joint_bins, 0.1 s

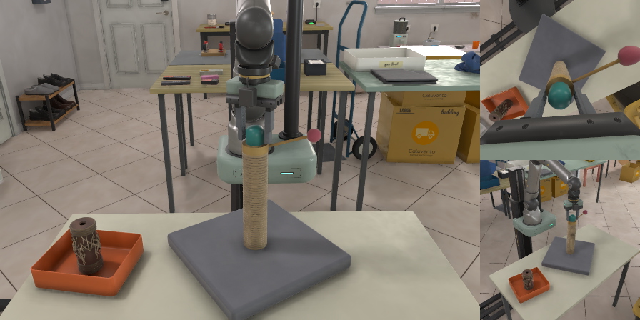R joints -9 9 -10 101 2 70 -156, 490 0 318, 0 0 -100, 44 90 0, 51. Torso joints 431. Base. Camera 1335 -32 641, -91 0 -41, 1 100 -2

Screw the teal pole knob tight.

128 128 128 128 128 128 128 100 128 128 128 128
